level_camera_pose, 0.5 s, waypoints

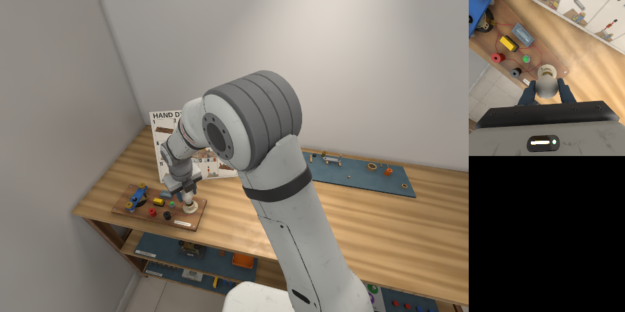R -167 623 432, -4 100 5, 80 0 60, 43. Base. Camera 730, 0 71 71, 100 0 0
R458656358496600505580500560043 B500500500

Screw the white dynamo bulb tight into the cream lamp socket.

R458657358496600505580500560040
